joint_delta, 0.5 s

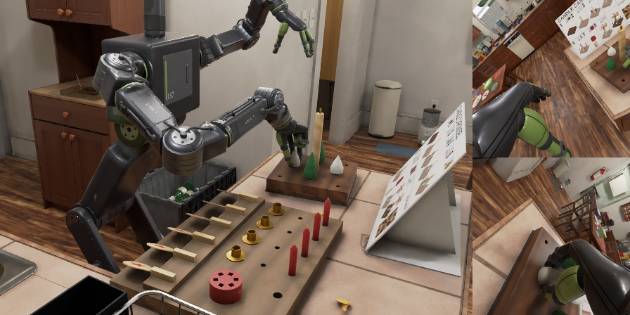R joints 65 25 -68 105 64 -65 -19, 465 29 66, 31 -3 -95, 6 100 -1, 29, tips 15 23 124, 24 67 125, 7 67 126, -10 43 56, -22 42 51. L joints 120 83 -71 125 96 -100 42, 340 341 321, 0 0 -100, -100 0 0, 96, tips 15 12 123, 21 -106 124, 4 -106 125, -13 -107 122, -28 -104 102. Torso joints 459. Base. Camera 813 -1186 563, -37 85 -37, 91 41 3

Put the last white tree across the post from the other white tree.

R499499499500498500501522t500491500i500512500m500512500r500498504l501498505 B500500500
